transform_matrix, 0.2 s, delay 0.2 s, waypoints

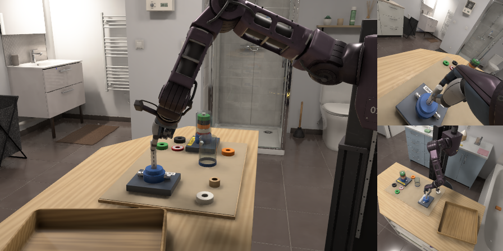R 335 -550 958, 12 -27 -96, -83 -56 5, 4, tips 13 28 104, 13 51 105, 5 38 53, -9 36 47, -18 36 42. Base. Camera 1010 12 1282, -80 -53 -29, -55 83 0
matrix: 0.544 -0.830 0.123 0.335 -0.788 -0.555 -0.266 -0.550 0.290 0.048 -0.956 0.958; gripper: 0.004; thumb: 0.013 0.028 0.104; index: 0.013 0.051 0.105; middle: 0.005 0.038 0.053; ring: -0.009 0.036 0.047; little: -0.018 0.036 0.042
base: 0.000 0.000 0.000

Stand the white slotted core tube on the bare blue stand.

matrix: 0.541 -0.831 0.134 0.334 -0.788 -0.556 -0.265 -0.549 0.294 0.037 -0.955 0.954; gripper: 0.000; thumb: 0.015 0.043 0.099; index: 0.016 0.037 0.100; ring: -0.009 0.035 0.047; little: -0.018 0.035 0.043
base: 0.000 0.000 0.001
